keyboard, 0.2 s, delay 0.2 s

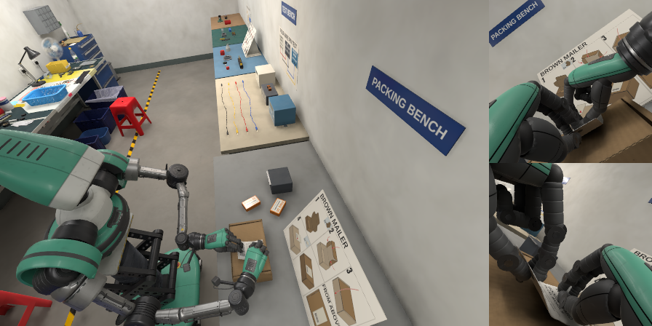R -42 868 401, 27 70 66, 26 -71 65, 0, tips 20 44 122, 24 56 126, 6 56 125, -10 40 66, -22 39 59. L -117 853 394, 72 69 -3, -69 72 -5, 0, tips 15 -41 124, 24 -53 124, 6 -53 125, -10 -42 56, -22 -42 51. Base. Camera 961, -8 69 72, 99 11 0

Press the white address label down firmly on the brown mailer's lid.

R> z22 thumb -2 -2 1 L> a1 r1 thumb -1 8 3 index 1 -4 1 middle 0 -2 2
